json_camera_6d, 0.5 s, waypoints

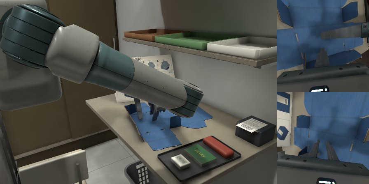R 81 129 1201, -8 65 76, 28 74 -60, 30. L 11 135 1210, 20 98 6, 25 1 -97, 0. Base. Camera 581, -5 -93 -35
{"right": {"position": [0.081, 0.129, 1.201], "rotation": [0.956, -0.170, 0.239, 0.283, 0.744, -0.605], "gripper": 0.030}, "left": {"position": [0.011, 0.135, 1.210], "rotation": [0.946, -0.212, 0.244, 0.251, 0.008, -0.968], "gripper": 0.000}, "base": [0.000, 0.000, 0.000]}

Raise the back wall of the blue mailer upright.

{"right": {"position": [0.108, 0.144, 1.128], "rotation": [0.945, -0.261, 0.200, 0.309, 0.496, -0.812], "gripper": 0.030}, "left": {"position": [0.037, 0.129, 1.220], "rotation": [0.929, -0.282, 0.241, 0.248, -0.010, -0.969], "gripper": 0.000}, "base": [0.000, 0.000, 0.000]}
